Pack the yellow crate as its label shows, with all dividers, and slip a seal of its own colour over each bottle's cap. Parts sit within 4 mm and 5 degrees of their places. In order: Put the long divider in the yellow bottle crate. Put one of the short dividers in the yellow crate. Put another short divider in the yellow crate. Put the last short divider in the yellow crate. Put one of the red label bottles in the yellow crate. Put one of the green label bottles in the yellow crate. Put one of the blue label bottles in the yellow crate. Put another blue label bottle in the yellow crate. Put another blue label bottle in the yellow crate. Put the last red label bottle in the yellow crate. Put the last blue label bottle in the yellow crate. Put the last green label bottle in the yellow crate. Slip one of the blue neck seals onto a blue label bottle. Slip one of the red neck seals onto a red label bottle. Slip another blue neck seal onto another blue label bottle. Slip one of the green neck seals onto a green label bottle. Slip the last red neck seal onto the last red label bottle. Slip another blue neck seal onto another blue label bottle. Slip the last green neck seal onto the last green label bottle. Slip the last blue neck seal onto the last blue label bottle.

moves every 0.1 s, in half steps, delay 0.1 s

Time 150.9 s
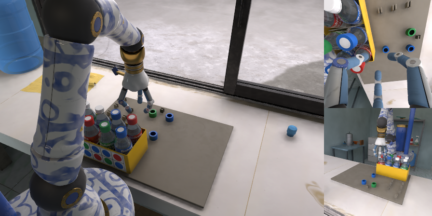C539 R476642425499600499592502539052t500466646i529517646m471517646e460537356

R545588516502508499500
R530592511
R515590507
R504572501
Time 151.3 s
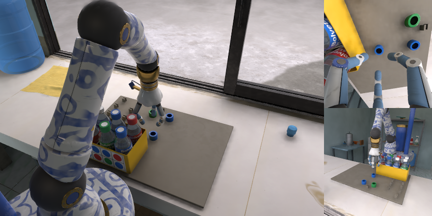C539 R485662428499600499595502532052t500466646i530517646m471517646e470545366

R500550500
R498526499
R498508499
hold
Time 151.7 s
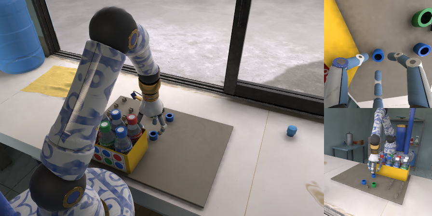C539 R485671428499600500595501533052t500466646i530517646m471517646e473550372

hold
R500516500t500502500i498499500m501499500
R500534500t500504500i496498500m503498500
R500542500t500504500
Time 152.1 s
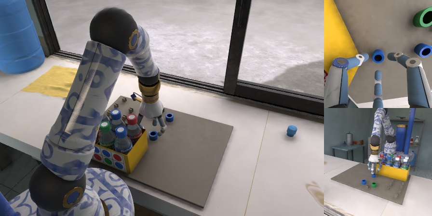C539 R485673428499600500595501533050t500467646i529517646m471517646e474551373

R500540500t500504500i496498500m503498500
R498528499t500504500i496498500m503498500
R500512500t500504500i496498500
R500504500t500504500i496498500m503498500
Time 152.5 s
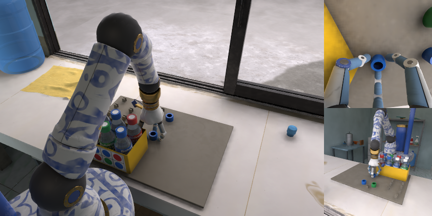C539 R485681428499600500595501533040t500472646i524514646m475514646e475555377

Rt500504500i496498500m503498500
Rt500504500i496498500
Rt500504500i496497500m503498500
Rt500501500i498499499m501500500
R501496498t500503498i494496497m505497498
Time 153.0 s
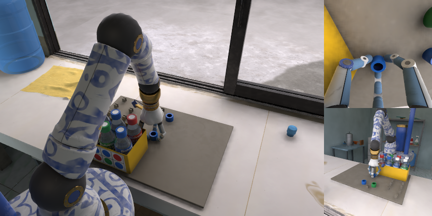C539 R485681428499600500595501533033t500477647i521512647m477513646e475555377

R500490500t500507497i490494495m509495496
R497476503500502500500t500508496i489493495m511494495
R489460507t500508497i490494496m510495496
R474440517500506500500e479474481
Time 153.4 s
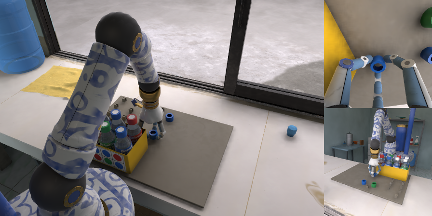C539 R484677429499600500595501532031t500477646i520512646m478512646e474552375

R456424527498508499500e468470480
R445420529498510499500
R437420529500510500500
R434420520500512500500
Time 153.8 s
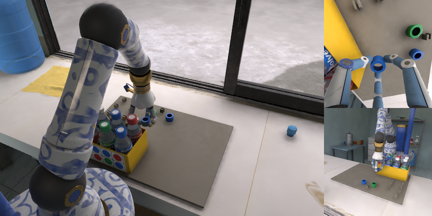C539 R476663433500600500596500527031t500477646i520512646m479512646e468548372

R433420513500512500500
R430424502499512502500
R429426493499510502500
R427428484500510500500
